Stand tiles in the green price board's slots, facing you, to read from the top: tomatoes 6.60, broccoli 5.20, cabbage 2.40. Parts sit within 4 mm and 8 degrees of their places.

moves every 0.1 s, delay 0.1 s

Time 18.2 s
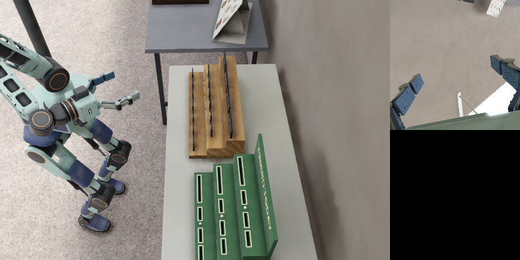C552 R443709459577508563436515575138e333670474

hold
B502498501
B505494505
B511488509
B517483513
B521478517
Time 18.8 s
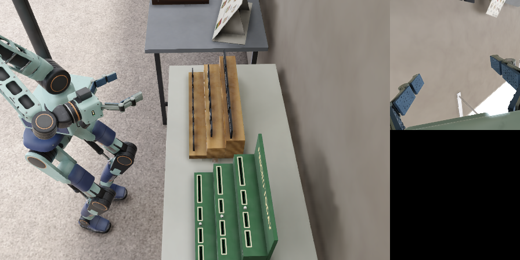C552 R446709457576508565435515574138e335670470

B525473521
B529470524
B532467526
B533466527
B533465527
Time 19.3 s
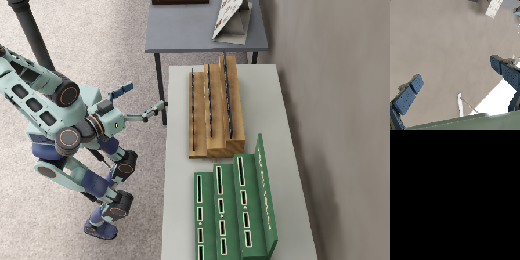C552 R463709447570508571428515568138e350670452

B532466526
B531468525
B529471524
B525474521
B520478517
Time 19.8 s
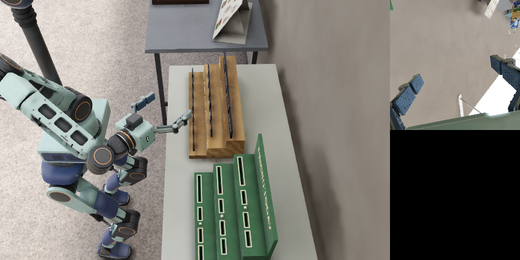C552 R482709437562508578422515561138e369670431

B515483513
B510489509
B505495504
hold
hold
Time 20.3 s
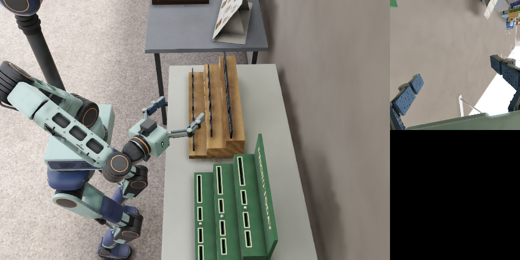C552 R489709434560508580420515558138e379670422

hold
hold
R504503503497498498496
R508507508494497495487
R513513514489494491500
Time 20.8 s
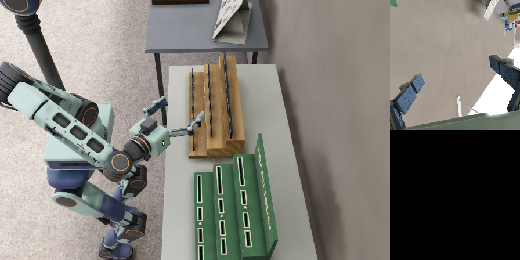C552 R490710435558509581419519556131e379670422

R517518519485491488486
R522524523481488484500
R526527528478486481479
R526527530478484480500
R523527530478484480480
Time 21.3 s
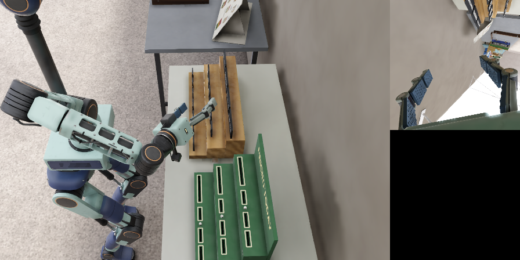C552 R501722448544522587421556526100e389676412

R522526529479483480500
R521524529479481480481
R519523528480480480500
R517522527481480480482
R515520527483480480500e533509501
